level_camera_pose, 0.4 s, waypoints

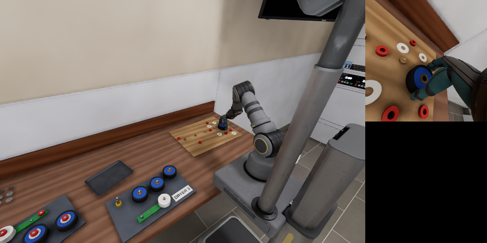R 324 684 1094, 0 100 0, -30 0 95, 68, tips 12 -1 105, 18 80 106, 3 80 106. Base. Camera 1540, 1 51 86, 100 -3 0
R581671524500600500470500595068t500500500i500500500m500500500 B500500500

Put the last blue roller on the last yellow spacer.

R579666521500600500469500595051t501516501i500489501m500494500
